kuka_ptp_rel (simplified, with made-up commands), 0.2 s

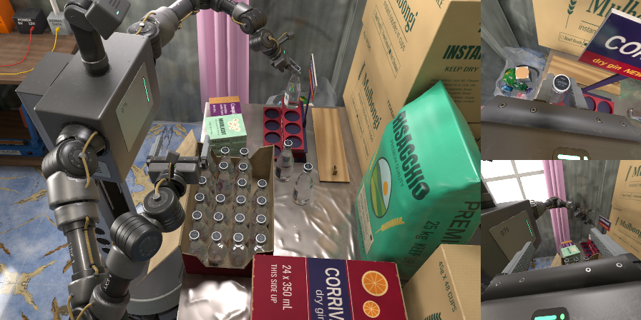R joints 44 55 -4 140 -44 37 -82, 328 -158 552, -11 99 -7, 99 12 11, 110. L joints 88 80 -98 110 -42 -34 -59, 568 548 267, 70 19 -68, 25 -97 0, 29. Torso joints 804. Base. Camera 585 -768 1279, -11 62 -78, 98 20 1

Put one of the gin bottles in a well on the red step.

L: PTP_REL {A1 -0.54, A2 -0.12, A3 -0.19, A4 -0.12, A5 0.81, A6 -0.23, A7 -0.29}
L: GRIP(0.0)
